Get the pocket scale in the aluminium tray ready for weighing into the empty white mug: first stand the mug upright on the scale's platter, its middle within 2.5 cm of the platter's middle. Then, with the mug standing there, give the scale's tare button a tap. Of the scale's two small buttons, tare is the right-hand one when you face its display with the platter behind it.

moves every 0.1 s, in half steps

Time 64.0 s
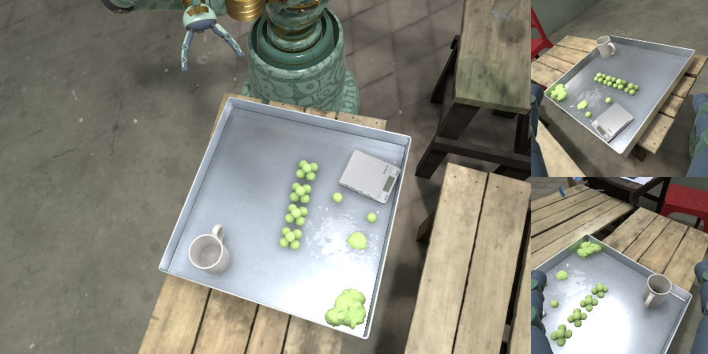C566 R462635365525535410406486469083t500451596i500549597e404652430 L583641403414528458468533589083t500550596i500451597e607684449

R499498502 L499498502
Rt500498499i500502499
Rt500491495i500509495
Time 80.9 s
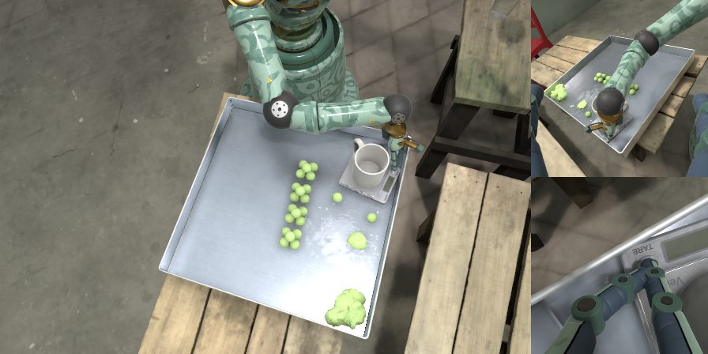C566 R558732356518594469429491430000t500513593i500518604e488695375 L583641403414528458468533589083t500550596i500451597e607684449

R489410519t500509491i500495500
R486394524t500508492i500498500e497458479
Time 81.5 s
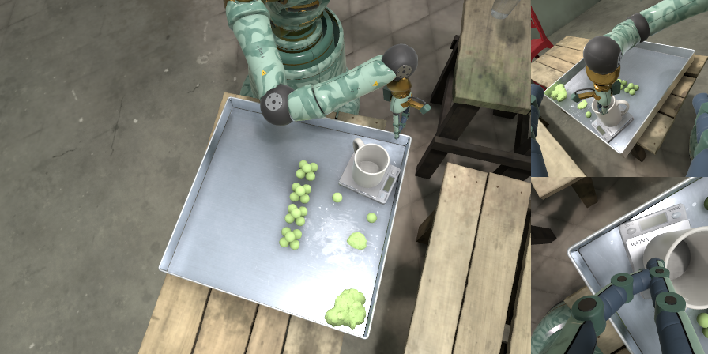C566 R555699362518593469429491430000t500514591i500522604e488682370 L583641403414528458468533589083t500550596i500451597e607684449

R494440513i500497500e502450489
R494460508t500506494i500497500e500462493
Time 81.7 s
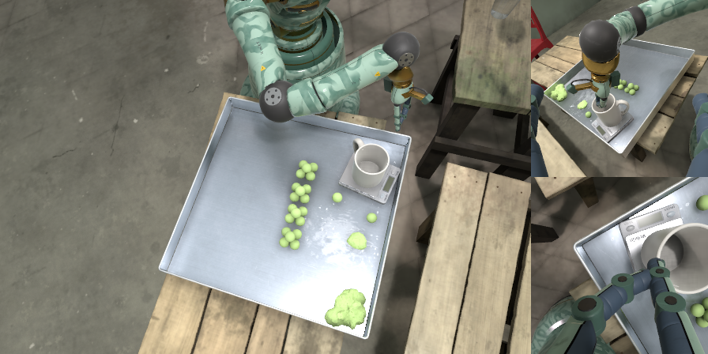C566 R554694364518593469429491430000t500514591i500523604e488676369 L583641403414528458468533589083t500550596i500451597e607684449

hold
hold
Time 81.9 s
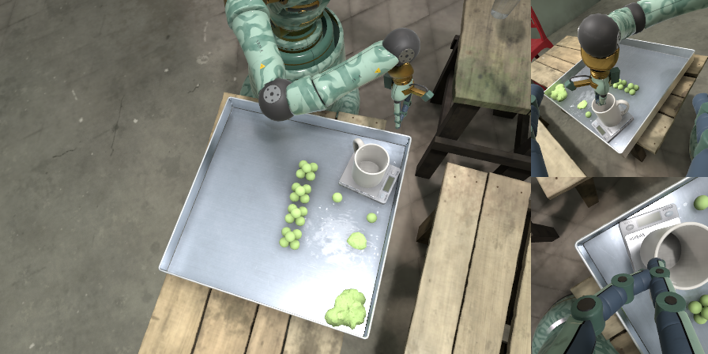C566 R554693364518594469429491430000t500514591i500523604e488674368 L583641403414528458468533589083t500550596i500451597e607684449

Ri500497500
hold
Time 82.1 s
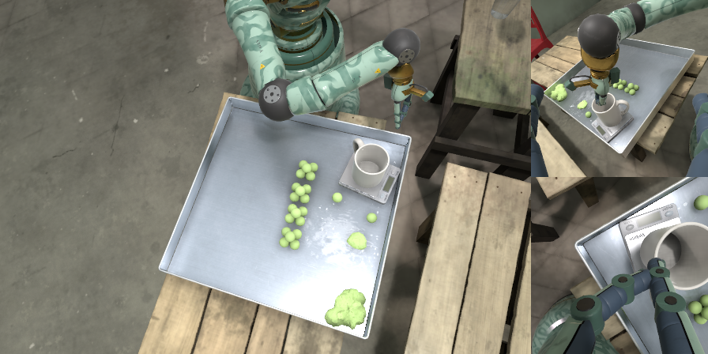C566 R554693364518594469429491430000t500514591i500523604e488674368 L583641403414528458468533589083t500550596i500451597e607684449

hold
hold
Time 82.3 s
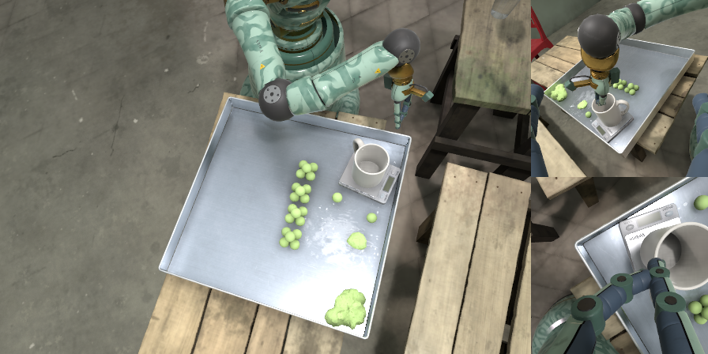C566 R554693364518594469429491430000t500514591i500523604e488674368 L583641403414528458468533589083t500550596i500451597e607684449

Rt500505495
Ri500498500
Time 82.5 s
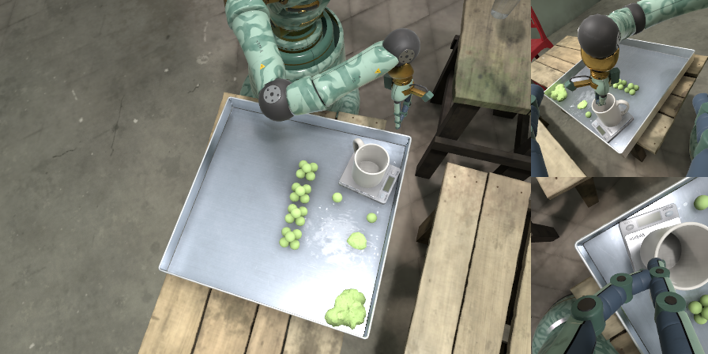C566 R554693364518594470429491430000t500514591i500523604e488674368 L583641403414528458468533589083t500550596i500451597e607684449

hold
hold
Ri500498499
Ri500498499
Ri500497499
Ri500497499
Rt500506495i500497499
Ri500497499
Ri500497499
Rt500505496i500497499
Ri500497498
Rt500506495
Ri500499498
Ri500496498
Rt500504497i500496499
Ri500495499
Rt500503498
hold
Rt500503498
hold
hold
hold
hold
Rt500502499i500494499
hold
hold
hold
hold
hold
Rt500502498
Rt500503498
Rt500502499
Rt500502498
Rt500502498
hold
hold
hold
hold
hold
hold
hold
hold
hold
hold
hold
Rt500502499
hold
Rt500502498
hold
Rt500501499
Rt500502498
hold
Rt500502499
Rt500502499
Rt500503498
hold
Rt500501499
hold
hold
hold
hold
hold
hold
hold
hold
hold
hold
hold
hold
Ri500493499
hold
hold
hold
hold
hold
hold
hold
hold
hold
hold
hold
hold
hold
hold
hold
hold
hold
hold
hold
hold
hold
Rt500502499
hold
hold
hold
hold
hold
hold
hold
hold
hold
hold
hold
hold
Rt500501498
hold
hold
hold
Rt500502499
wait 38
done
